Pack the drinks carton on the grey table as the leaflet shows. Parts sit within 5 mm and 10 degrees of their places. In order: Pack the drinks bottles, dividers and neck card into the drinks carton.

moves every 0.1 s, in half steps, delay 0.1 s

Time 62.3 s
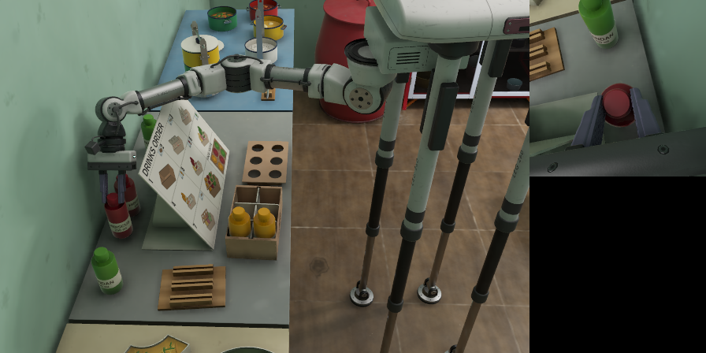C541 R395735494498582443400500504031e473692576

R522424466
R531424449
R538428437
R544432428
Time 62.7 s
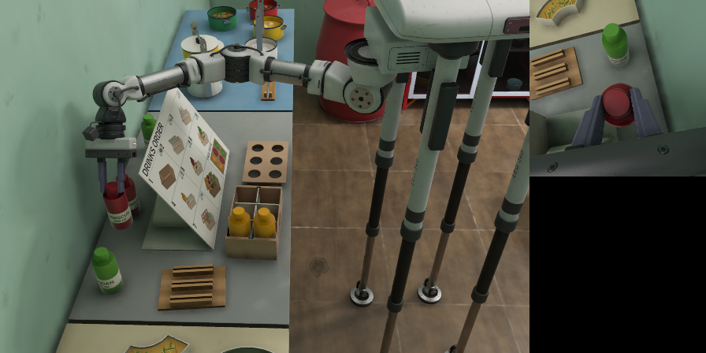C541 R400720486498582443400500503031e473684575

R547434424
R547434424
R548436430e498454473
R555446444
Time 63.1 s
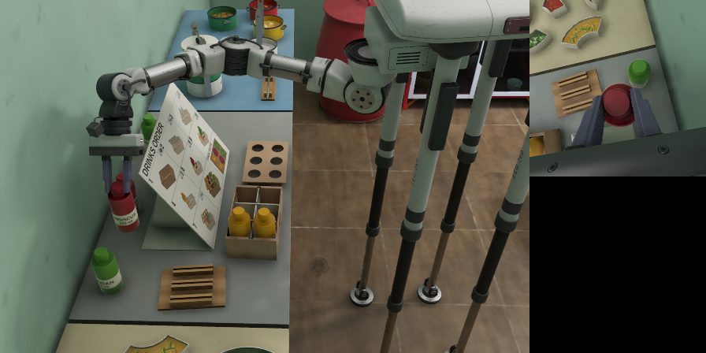C541 R410706470498582443400500504031e472675570

R561458464
R567472492
R574484518
R581498540
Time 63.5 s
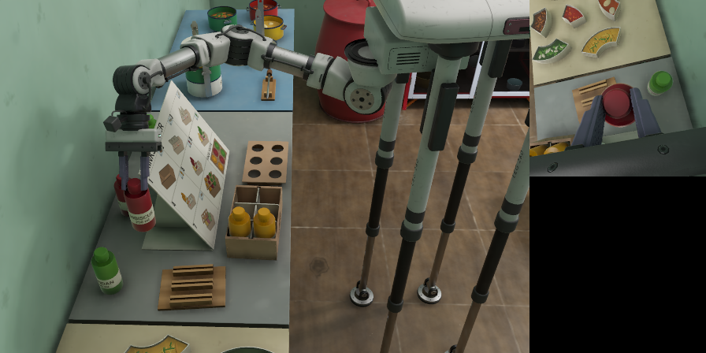C541 R424698464497582443400499504031e474668571

R587506553
R589512562
R591512562
R591512562
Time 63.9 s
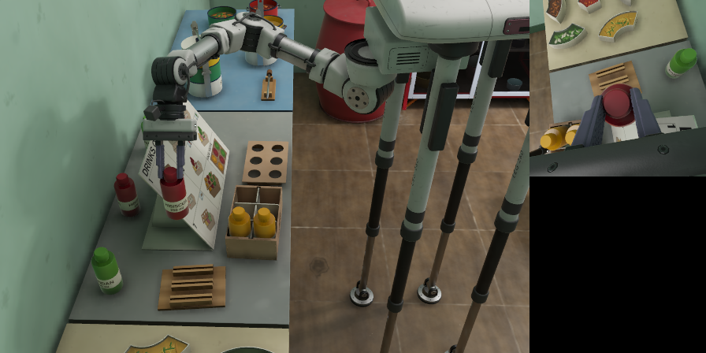C541 R443700476497582443400500504031e481667588

R591512562
R589512564
R587512562
R580510556
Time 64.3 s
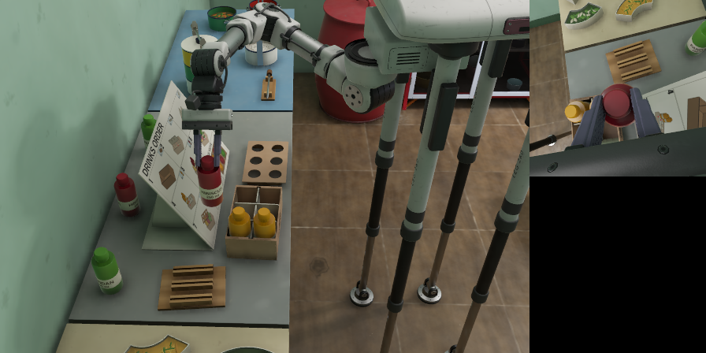C541 R462703489498582443400500504031e493668605

R569510550
R553508538
R537506526
R519502514
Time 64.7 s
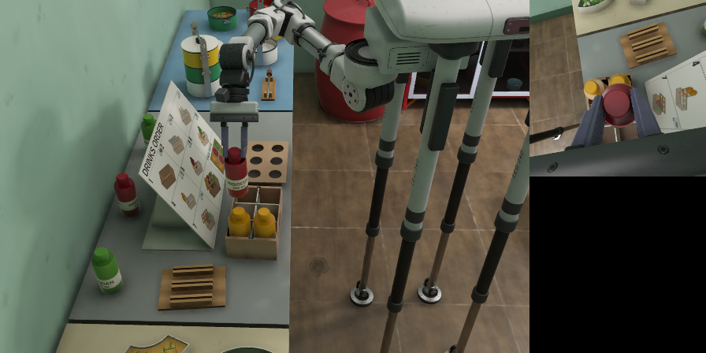C541 R476705498498582443400500504031e506670616

hold
hold
R500498500
R500500500
R500512500
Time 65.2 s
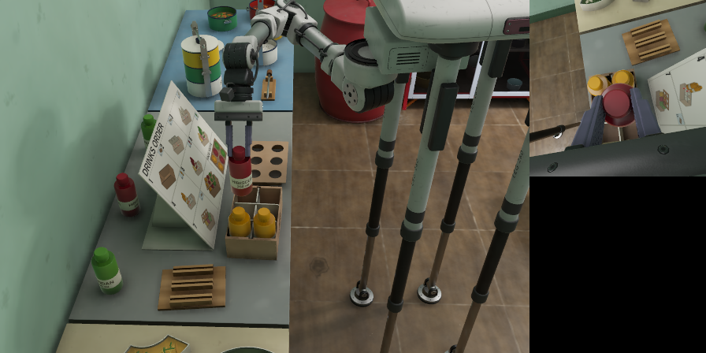C541 R477705500498582443400500503031e508671618

R500526500
R500546500
R500560500
R500560500
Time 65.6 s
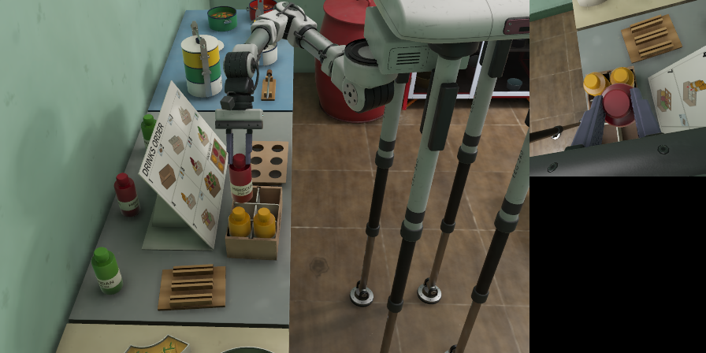C541 R477713499498582443400500503031e508674618

R500554502
R500546502
R500542500
R500544500
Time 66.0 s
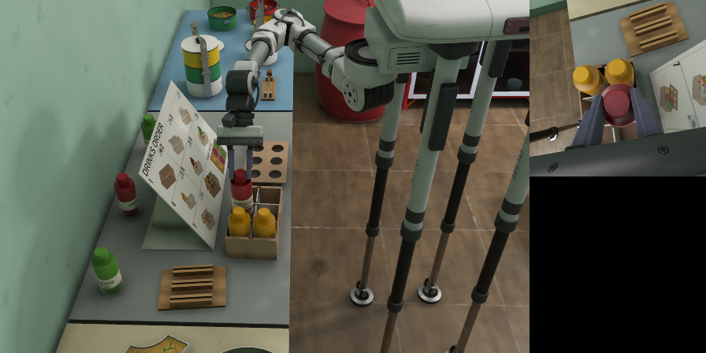C541 R477724500498582443400500504031e508679619

R500550500
R500552500
R500548500
R500536500
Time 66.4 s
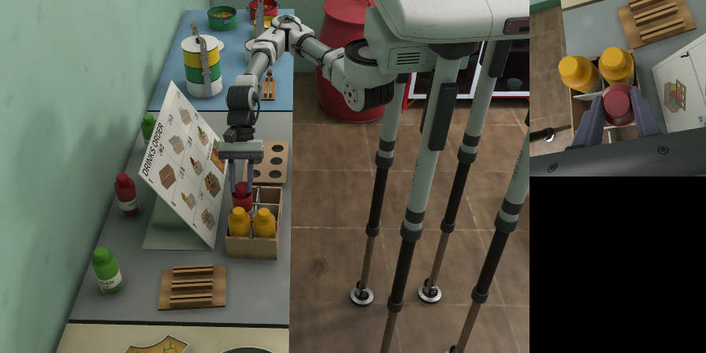C541 R477735499498582443400500503031e507683619

R500522502
R500510502
hold
hold
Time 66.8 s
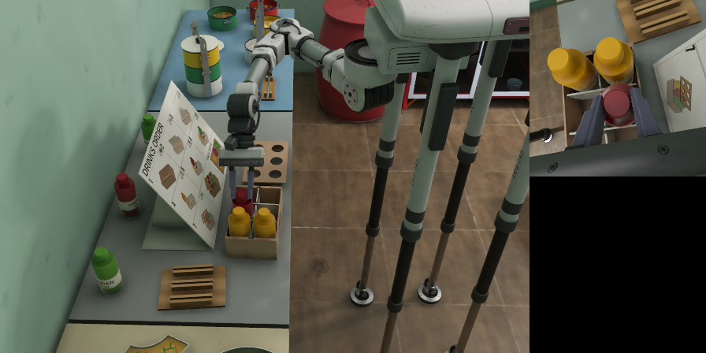C541 R477740500498582443400500503031e507686619

hold
hold
R500502500
R500506498500500500516
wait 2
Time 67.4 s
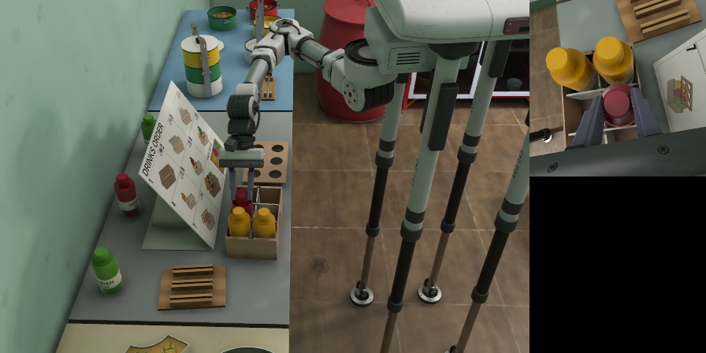C541 R477740499498582443400500503032e507686619

hold
hold
R502490502
R501478504
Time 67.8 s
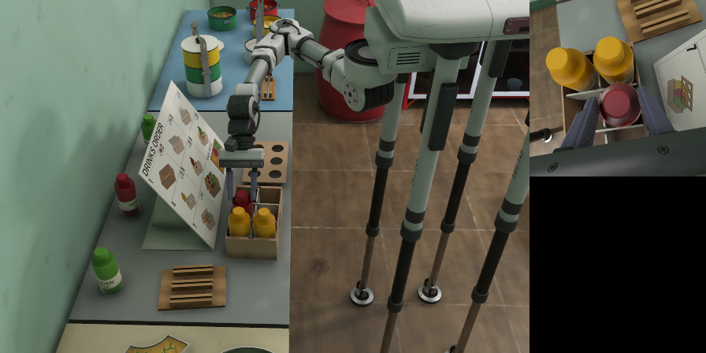C541 R477740499498582443400500503047e507686618

R501462506
R499450506
R496436507
R492424509500500500513
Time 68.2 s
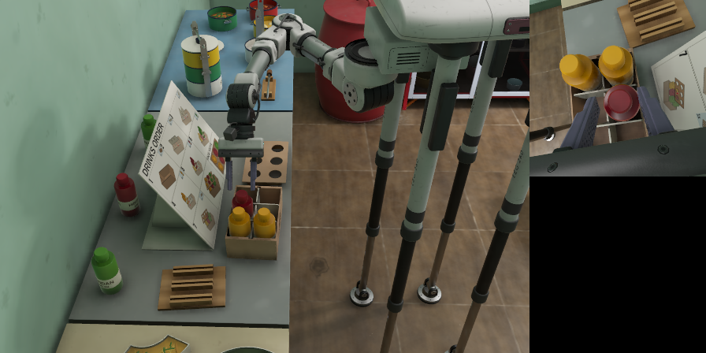C541 R477731501498582443400500503047e508683619

R479420512
R466424515
R449432520
R433440525
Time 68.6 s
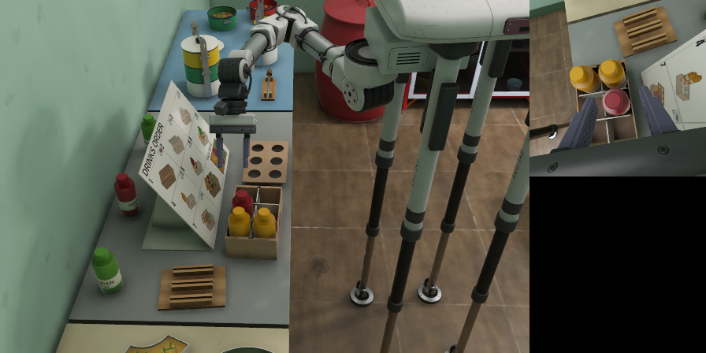C541 R471715503498582443400500504058e509677619

R420450530
R411456532
R407458533
R407462533
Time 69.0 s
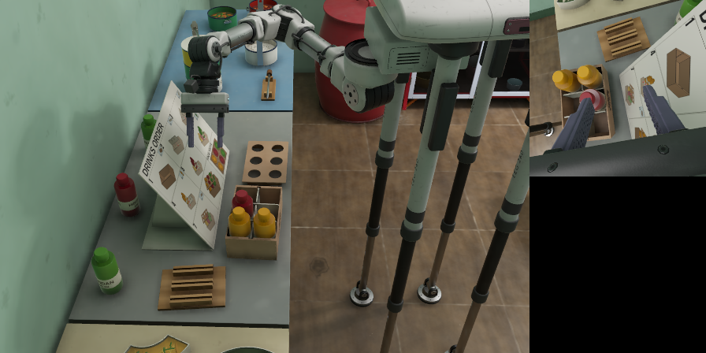C541 R454704510498582443400500503060e506675617

R407468535
R405476535
R403486534
R403494534
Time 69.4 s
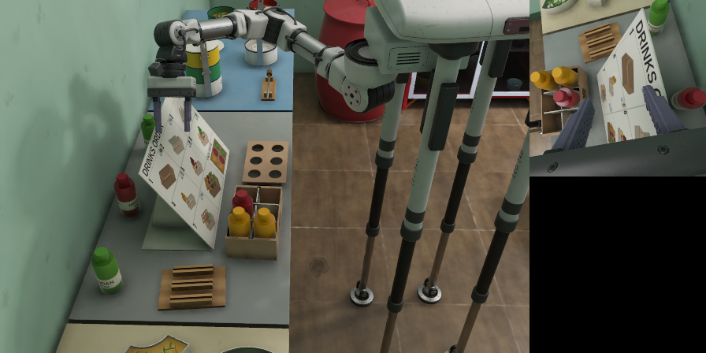C541 R433698517498582443400500503060e499674611

R400502536
R400510536
R405518535
R411524532
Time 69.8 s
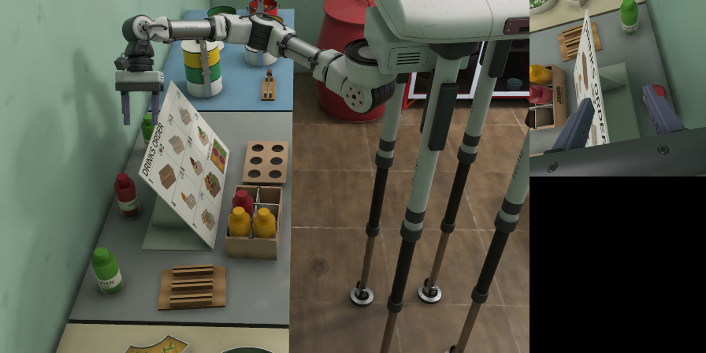C541 R412698524499582443400500503060e490674602

R427538525
R443556518
R463574512
R478584508
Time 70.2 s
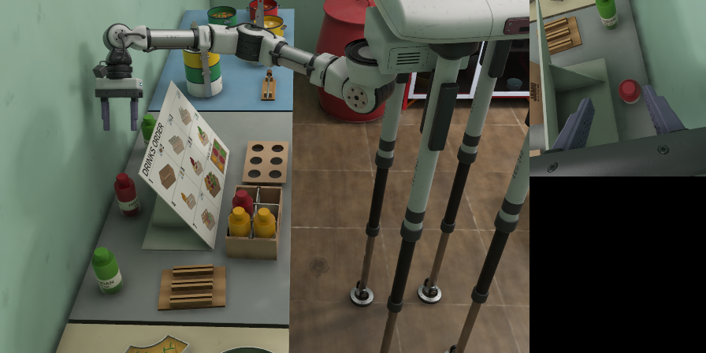C541 R397707529498582443400500503060e482678593

R491584504
R498574502
R500558500
R500542502500500500500
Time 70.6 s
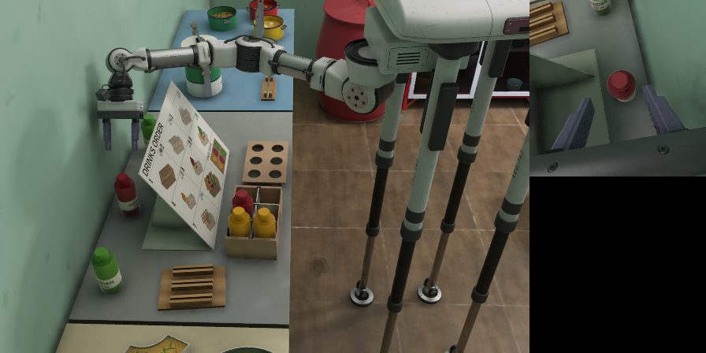C541 R396724530498582443400500503060e482686593

R500522500
R500508500
hold
hold
R500506492
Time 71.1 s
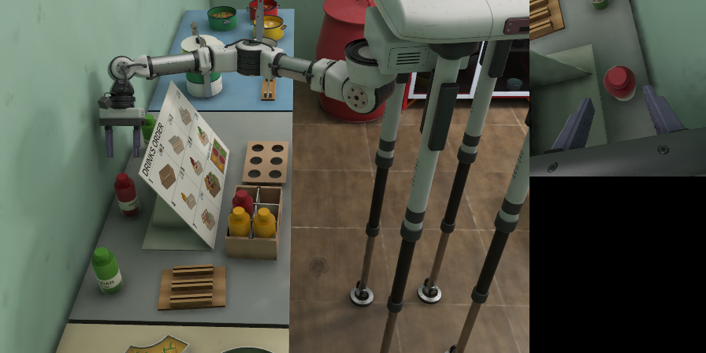C541 R396728530498582443400500503060e482689593

R497514483
R497524475
R496530472
R496536471
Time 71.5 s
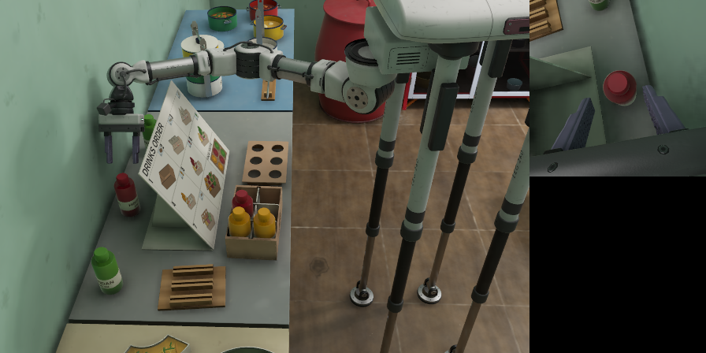C541 R395732526498582443400500503060e481691591

R498536471
R499532475
R500526482
R499518487
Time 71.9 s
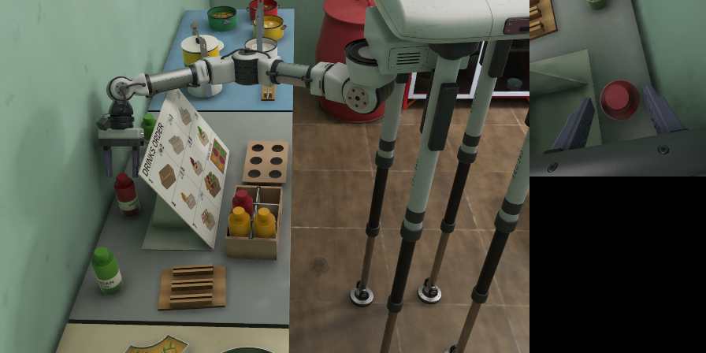C541 R395739521498582443400500503060e480694589

R500510492
R501506496
R500502500
hold
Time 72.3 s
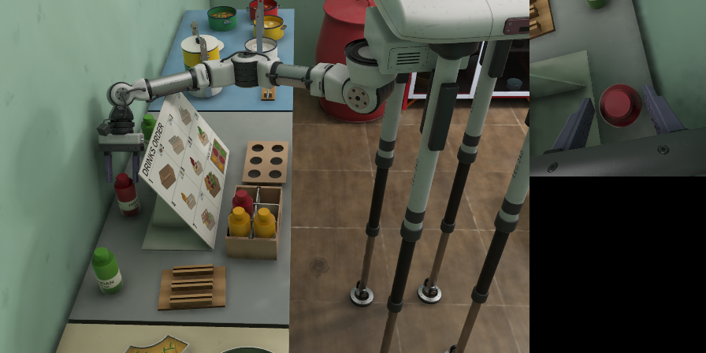C541 R395741519498582443400500503060e479696588

R500498500500500500462
hold
R500500500
hold
hold
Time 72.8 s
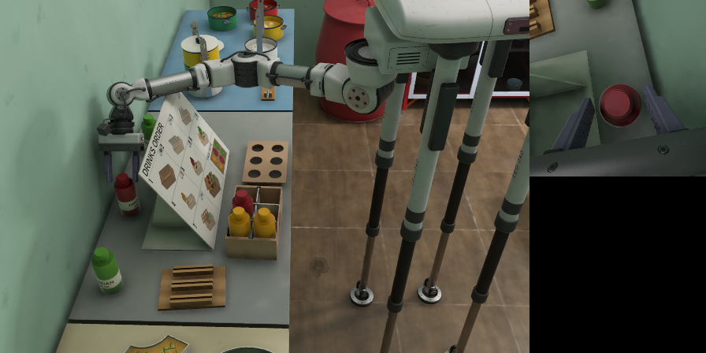C541 R395741519498582443400500503056e479696588

hold
hold
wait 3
R500490500
R500476500
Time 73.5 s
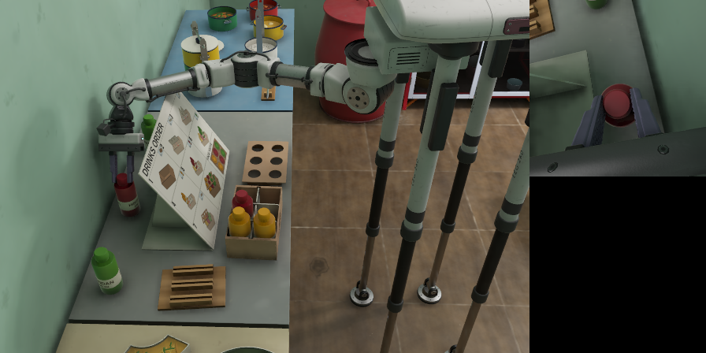C541 R395741519498582443400500503031e479696588

R500454500
R500436500
R500416500
R500402500
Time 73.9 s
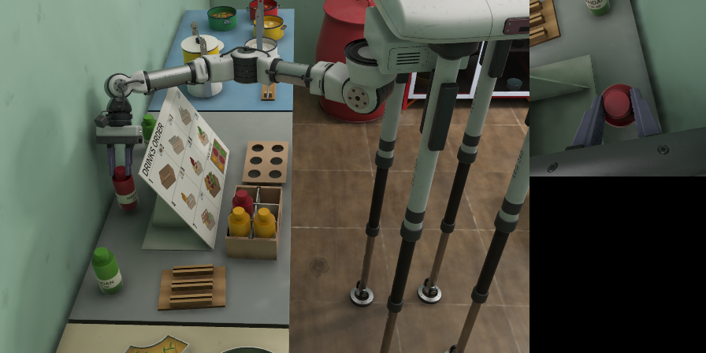C541 R395733519498582443400500503031e479692588

R500396500e497438493
R500392500
R500390502
R502390500
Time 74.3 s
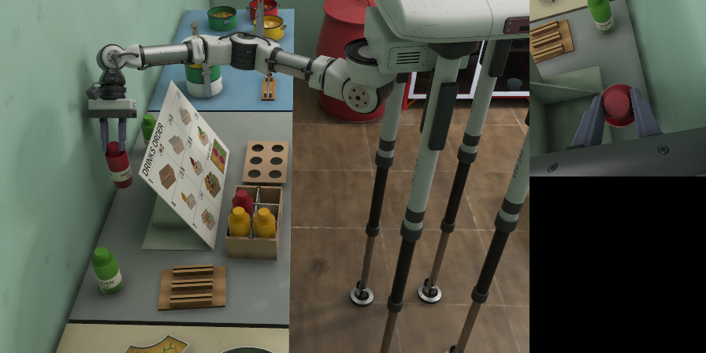C541 R395711519498582443400500503031e478679586

R511394498
R519400496498498500500
R535406491
R550414488500496500500
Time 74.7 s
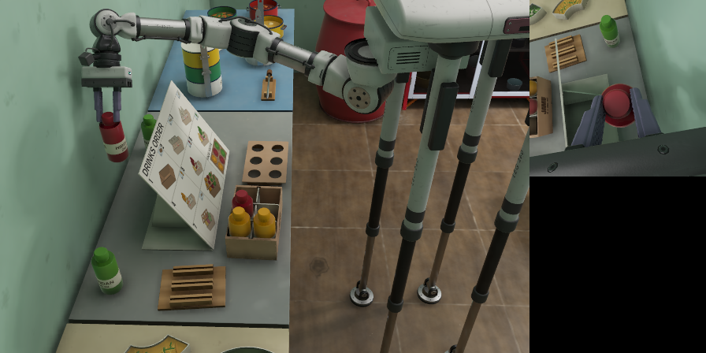C541 R397689519498582443400500503031e478668583

R566422486500494500500
R577432484500494500500
R584450481500492500500
R588470482500492500500
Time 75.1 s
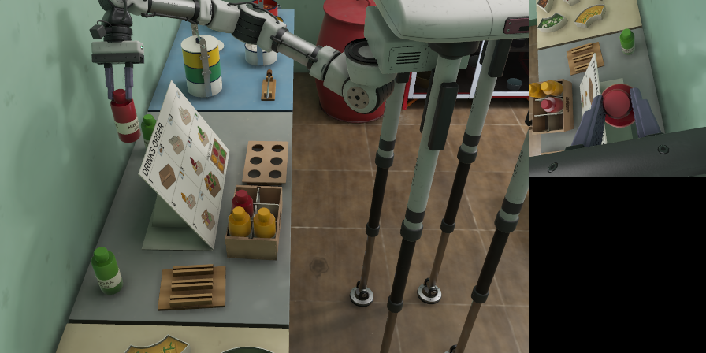C541 R410672516500582443400500500031e483660588

R590494480498492500500
R592514481498492500500
R592532479500492500500
R592546479500492500500e537520549
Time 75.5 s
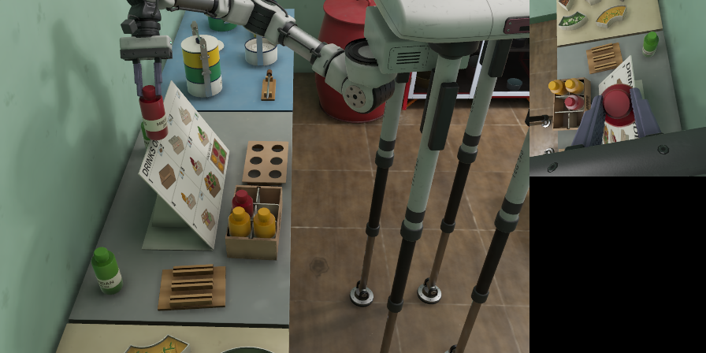C541 R429670512503582443400500494031e490660598

R594552479500492500500
R594552479498494498500
R594552479498494498500
R594552479500492500500
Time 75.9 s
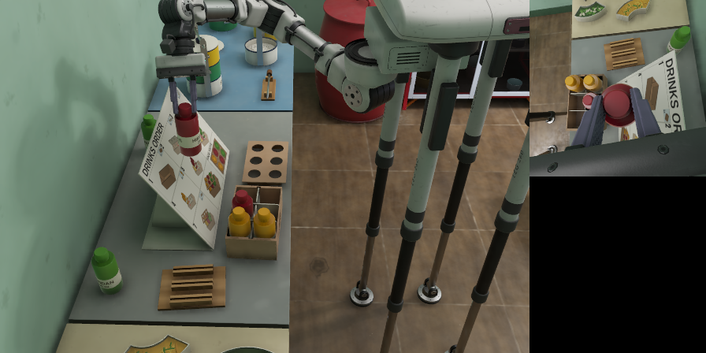C541 R449681507506582443401500489031e498665608

R594550479500492500500
R594550479500492500500
R594552479500492500500
R592550479500492500500
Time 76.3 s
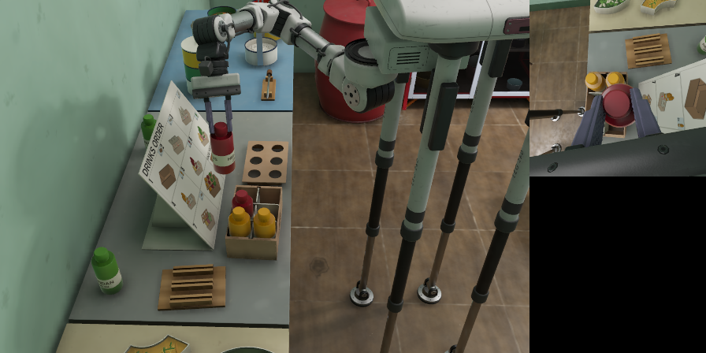C541 R470692503509582444401500484031e503670614

R584544481498494500500
R573538483498494498500
R556530487e509500506
R539520492500496500500
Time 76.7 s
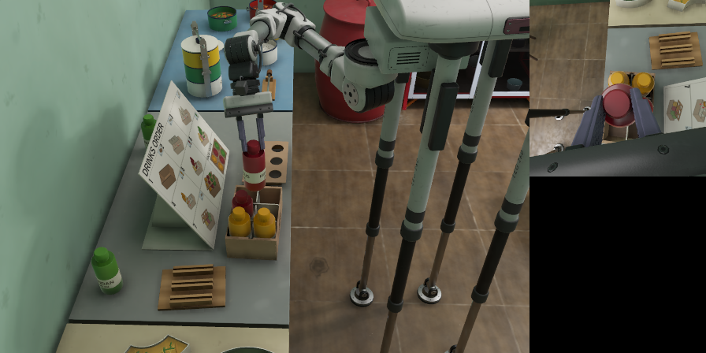C541 R488702499512582444402500479031e506674617

R519510496
R506502499
hold
hold
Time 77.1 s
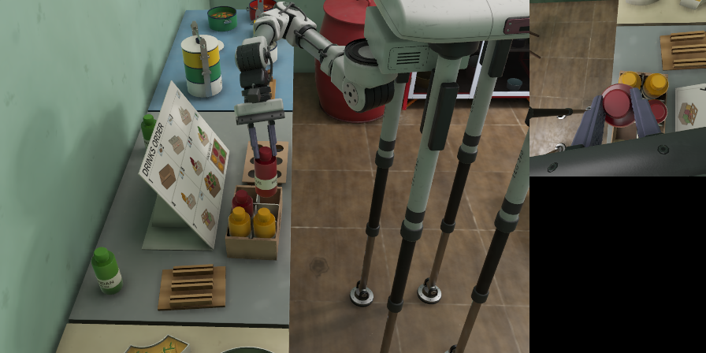C541 R493705498513582444403500477031e507673618

R500512502
R500528502
R500546502
R500558500
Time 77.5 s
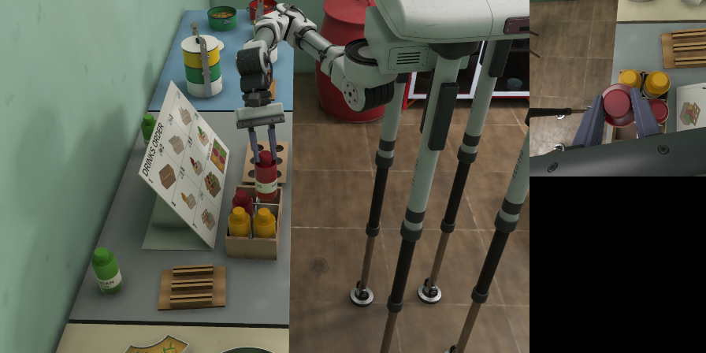C541 R493709498513582444403500477031e507675618

R500562500
R500556502
R500548502
R500542502
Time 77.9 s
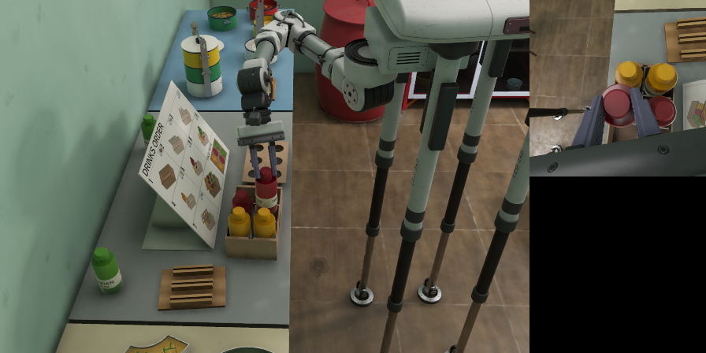C541 R493722498513581444403500477031e508680619

R500544500
R500550500
R502552500
R500550502
